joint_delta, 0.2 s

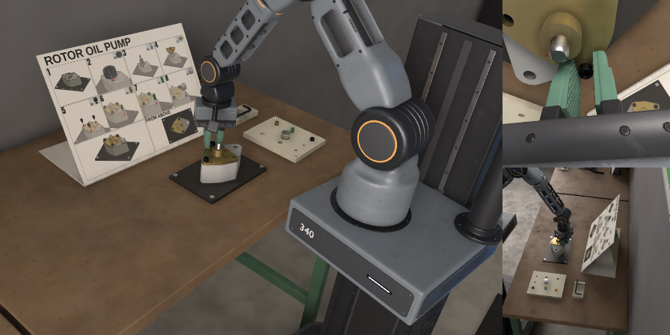R joints 84 38 110 1 32 -143, 104 -432 80, 1 -1 -100, 85 -52 1, 16. Torso joints 591. Base. Camera 832 405 737, -61 -58 -55, -74 66 11

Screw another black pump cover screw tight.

R498499501492501291484 B500500500
